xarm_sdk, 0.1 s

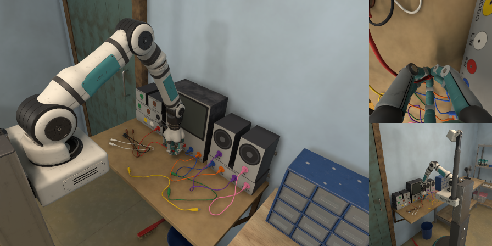R 586 27 56, 0 -1 -100, 58 -82 1, 11, tips 0 -11 145, 9 -3 145, 9 14 145, -9 9 147, -13 -4 145. Base. Camera -96 -623 853, 63 55 -55, 69 -72 7
arm.set_servo_cartesian([586.1, 26.6, 56.5, 179.7, 0.1, 35.2])
arm.set_gripper_position(60)
arm.move_thumb(0.0, -11.4, 144.6)
arm.move_index(9.3, -2.9, 145.2)
arm.move_middle(8.9, 13.5, 144.8)
arm.move_ring(-9.2, 9.3, 146.8)
arm.move_little(-13.4, -3.9, 144.9)
base.move(0.0, 0.0, 0.0)

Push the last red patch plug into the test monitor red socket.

arm.set_servo_cartesian([593.3, 33.5, 42.4, 179.7, 0.2, 36.2])
arm.set_gripper_position(0)
arm.move_thumb(-1.0, 7.6, 131.6)
arm.move_index(-16.7, 3.2, 125.2)
arm.move_middle(-3.1, 0.5, 134.8)
arm.move_ring(16.3, -11.2, 122.8)
arm.move_little(12.6, 0.1, 126.9)
